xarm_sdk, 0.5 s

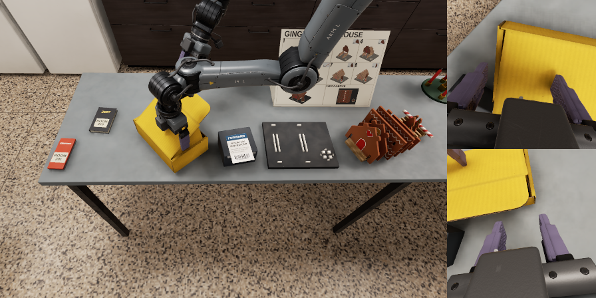R 326 -95 1056, 53 18 -83, 31 -95 -1, 50. L 438 111 991, 0 0 -100, 32 -95 1, 93. Base. Camera 516 624 1678, -25 -49 -83, -91 40 3
right.set_servo_cartesian([325.9, -95.4, 1056.0, -179.6, -34.0, 17.8])
right.set_gripper_position(452)
left.set_servo_cartesian([438.1, 110.6, 991.1, 179.7, -0.1, 18.5])
left.set_gripper_position(845)
base.move(0.0, 0.0, 0.0)

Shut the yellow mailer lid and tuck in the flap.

right.set_servo_cartesian([302.6, -11.5, 1015.5, -179.7, -14.3, 18.1])
right.set_gripper_position(564)
left.set_servo_cartesian([426.1, 107.4, 956.3, 180.0, -0.1, 18.4])
left.set_gripper_position(846)
